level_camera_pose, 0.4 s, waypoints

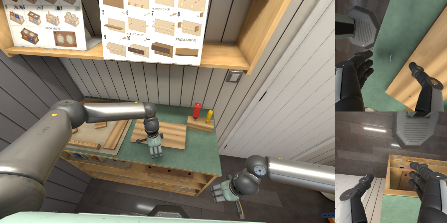R 285 740 111, -1 100 0, -100 -1 -5, 83, tips 0 -51 146, 23 50 147, 0 50 147, -23 50 147. L -76 706 344, 2 100 -7, -21 7 97, 84, tips 0 51 145, 23 -50 147, 0 -50 147, -23 -50 147. Base. Head 2 47. Camera 1641, 0 73 68, 100 0 0
R571685278499600500400499495083t500500500i500500500m500500500r500500500 L481676336502600493479507597084t500500500i500500500m500500500r500500500 B500500500 E500500

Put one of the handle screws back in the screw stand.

R571685278499600499400499495083 L481677336502600493478507597084i500499500 B497458533 E499500
